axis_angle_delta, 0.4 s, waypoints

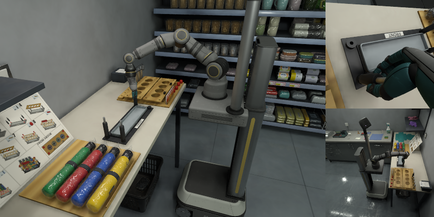R 513 127 937, 16 -31 -94, -43 83 -35, 18, tips 13 24 104, 17 55 105, 3 53 105. Base. Camera -8 1180 1524, 27 -82 -51, -95 -30 -2

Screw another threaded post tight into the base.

position: 0.2 0.0 0.1; rotation: 0.00 0.00 -1.00 63.3; gripper: 0.3; thumb: 0.2 2.2 -0.8; index: 0.0 -1.4 -0.4; middle: 0.1 -0.7 -0.3
base: 0.0 0.0 0.0
